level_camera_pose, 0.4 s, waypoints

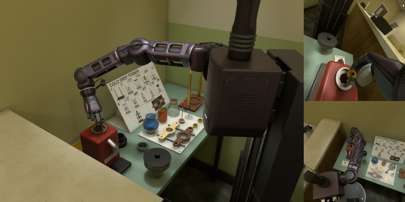R -229 609 881, 0 100 0, 46 0 -89, 18, tips 13 23 104, 20 53 105, 6 53 105, -9 36 47, -18 35 43. Base. Camera 860, 0 50 87, 100 0 0
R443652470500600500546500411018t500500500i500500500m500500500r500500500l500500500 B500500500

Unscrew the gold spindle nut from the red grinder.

R443652470500600500546500411023t500497500i500503500m500503500r501499501
